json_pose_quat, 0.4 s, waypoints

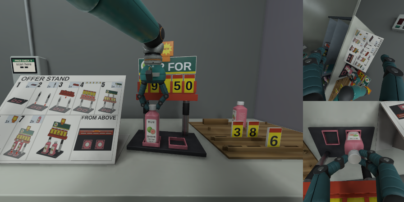R 435 -345 165, 13 -14 -98, 79 62 1, 20, tips 0 -19 145, 12 20 146, -12 18 146. L 397 278 415, 56 -36 -75, 71 -25 66, 126, tips 0 75 145, 12 -74 147, -12 -74 147. Base. Head -46 6. Camera 172 -66 223, 69 -71 -11, -72 -70 0
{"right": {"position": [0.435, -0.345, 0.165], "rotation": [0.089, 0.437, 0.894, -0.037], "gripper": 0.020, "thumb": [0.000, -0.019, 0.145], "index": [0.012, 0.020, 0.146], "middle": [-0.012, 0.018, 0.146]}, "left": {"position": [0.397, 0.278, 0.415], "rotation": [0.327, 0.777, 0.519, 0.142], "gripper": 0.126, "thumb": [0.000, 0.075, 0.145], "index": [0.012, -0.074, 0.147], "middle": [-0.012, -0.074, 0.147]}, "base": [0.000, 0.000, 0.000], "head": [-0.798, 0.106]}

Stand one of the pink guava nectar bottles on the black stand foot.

{"right": {"position": [0.435, -0.344, 0.168], "rotation": [0.092, 0.438, 0.893, -0.038], "gripper": 0.031, "thumb": [0.000, -0.025, 0.145], "index": [0.012, 0.026, 0.147], "middle": [-0.012, 0.025, 0.146]}, "base": [0.000, 0.000, 0.001], "head": [-0.796, 0.106]}
